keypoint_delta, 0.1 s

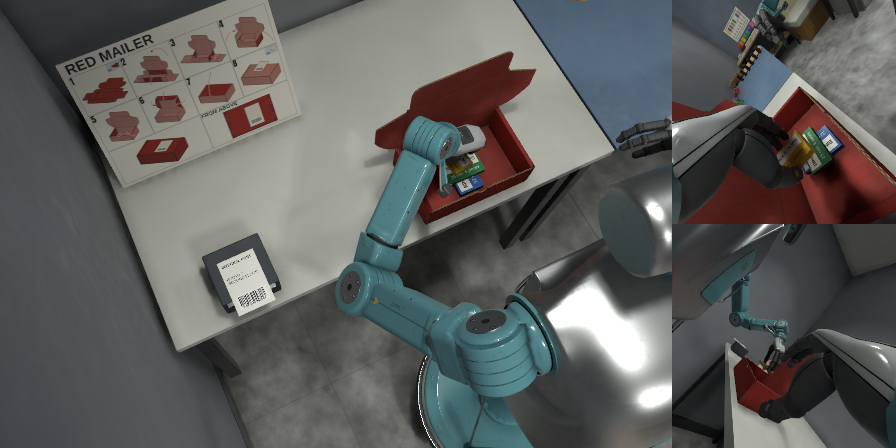R 587 1205 596, -76 64 -11, -64 -77 -10, 68, tips 15 5 124, 21 88 125, 4 88 125. L 240 1225 591, -9 98 15, -88 -1 -48, 43, tips 15 -20 124, 20 -84 127, 4 -72 127. Base. Camera 2122, 0 94 34, 100 0 0

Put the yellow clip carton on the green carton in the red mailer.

R500500500502503500497496499t500500500i500500500m500500500 L524521508516500510493500490t499484497i500500500m501517494 B500500500
